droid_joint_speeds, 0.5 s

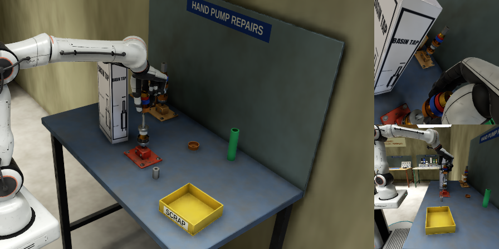R joints 9 1 100 10 59 -61, 622 7 242, 0 0 -100, 90 43 0, 38, tips 22 36 177, 34 95 178, 9 97 177, -14 61 80, -32 60 72. Torso joints 472. Camera -286 -1073 981, 63 59 -50, 71 -70 7

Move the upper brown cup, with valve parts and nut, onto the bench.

[0.00, 0.00, -0.11, -0.08, 0.13, 0.02, 0.83, 0.000, 0.000, 0.000, 0.000, 0.000, 0.000, 0.000, 0.000, 0.000, 0.000, 0.000, 0.000, 0.000, 0.000, 0.000, 0.000]
